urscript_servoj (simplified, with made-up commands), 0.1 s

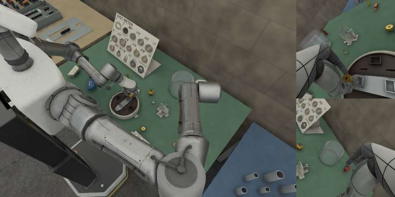R joints 32 105 -41 126 93 -37 7, 524 -439 312, 0 0 -100, 87 50 0, 54, tips 11 2 134, 16 99 135, 7 47 80, -11 43 71. L joints 39 26 -79 120 15 -70 47, 428 -80 66, 1 1 -100, -60 80 0, 11, tips 15 -31 134, 17 -69 135, 7 -47 80, -11 -43 71. Torso joints 873. Base. Camera 28 -598 1044, 40 36 -84, 68 -73 1
right: servoj([0.5656, 1.8384, -0.7197, 2.2001, 1.6252, -0.6424, 0.1302])
right: rq_move(121)
right: set_thumb([0.011, 0.002, 0.134])
right: set_index([0.016, 0.099, 0.135])
right: set_middle([0.007, 0.047, 0.080])
right: set_ring([-0.011, 0.043, 0.071])
left: servoj([0.6777, 0.4544, -1.3818, 2.1017, 0.2684, -1.2135, 0.8133])
left: rq_move(229)
left: set_thumb([0.015, -0.031, 0.134])
left: set_index([0.017, -0.069, 0.135])
left: set_middle([0.007, -0.047, 0.080])
left: set_ring([-0.011, -0.043, 0.071])
set_torso([0.873])
set_base([0.000, 0.000, 0.0000])

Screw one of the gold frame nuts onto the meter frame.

right: servoj([0.5636, 1.8417, -0.7204, 2.1981, 1.6319, -0.6385, 0.1223])
right: set_ring([-0.011, 0.043, 0.070])
left: servoj([0.9163, 0.5562, -1.4921, 2.0634, 0.6983, -0.8568, 0.3587])
left: rq_move(255)
left: set_thumb([0.016, -0.044, 0.131])
left: set_index([0.018, -0.058, 0.132])
left: set_middle([0.007, -0.047, 0.077])
left: set_ring([-0.011, -0.043, 0.069])
set_base([0.000, 0.000, 0.0001])
